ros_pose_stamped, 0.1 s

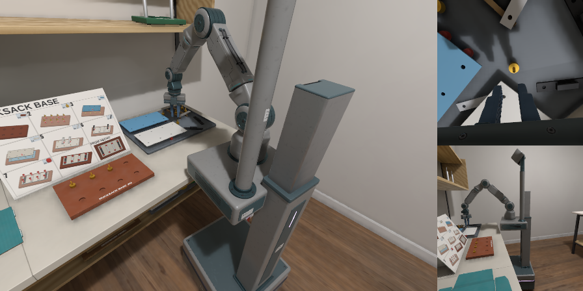R 586 61 77, 0 1 -100, -57 -82 0, 21. Base. Camera -375 513 593, 64 -53 -56, -59 -80 8
pose: {position: {x: 0.5859, y: 0.0611, z: 0.0767}, orientation: {x: -0.954, y: 0.300, z: 0.003, w: 0.003}}
gripper: {position: 0.0213}
base: {forward: 0.0000, left: 0.0000, turn_left: 0.000}

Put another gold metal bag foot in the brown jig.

pose: {position: {x: 0.5954, y: 0.0451, z: 0.0635}, orientation: {x: -0.954, y: 0.300, z: 0.002, w: 0.003}}
